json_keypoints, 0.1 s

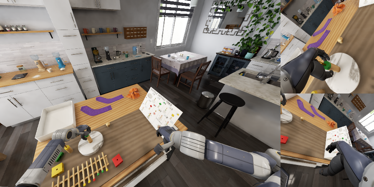R 364 -121 1191, 0 0 -100, 97 26 0, 70, tips 15 5 125, 24 90 126, 6 89 125, -10 40 66, -22 39 60. L 499 412 1011, 0 0 -100, -100 -6 0, 38, tips 16 -20 125, 24 -73 125, 7 -73 125, -10 -40 65, -22 -40 57. Base. Head 0 37. Camera 120 1 1707, 79 0 -61, 0 -100 0
{"right": {"points": [364.3, -121.1, 1311.5, 320.9, -132.9, 1191.6, 407.4, -109.6, 1191.4], "thumb": [15.2, 4.6, 124.8], "index": [23.5, 89.6, 125.5], "middle": [5.9, 88.8, 125.3], "ring": [-9.9, 40.2, 66.3], "little": [-21.7, 39.2, 59.8]}, "left": {"points": [499.1, 412.0, 1130.6, 470.0, 410.3, 1010.7, 527.5, 413.7, 1010.5], "thumb": [15.5, -20.3, 124.8], "index": [23.9, -73.1, 125.2], "middle": [6.7, -72.8, 125.3], "ring": [-9.7, -40.0, 64.8], "little": [-21.9, -40.2, 57.0]}, "base": [0.0, 0.0, 0.000], "head": [0.001, 0.650]}

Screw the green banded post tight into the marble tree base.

{"right": {"points": [364.2, -121.0, 1311.5, 320.8, -132.8, 1191.6, 407.2, -109.5, 1191.4], "thumb": [15.2, 5.2, 124.8], "index": [23.5, 90.1, 124.9], "middle": [5.8, 88.3, 125.4], "ring": [-10.0, 40.3, 65.8], "little": [-21.0, 39.2, 59.9]}, "left": {"points": [499.0, 413.4, 1130.4, 473.2, 400.5, 1010.4, 524.8, 426.1, 1010.4], "thumb": [16.0, -19.7, 124.8], "index": [23.9, -73.1, 125.1], "middle": [6.7, -73.1, 125.2], "ring": [-9.7, -40.1, 66.2], "little": [-21.7, -40.0, 57.8]}, "base": [0.0, -0.1, 0.000], "head": [0.002, 0.650]}
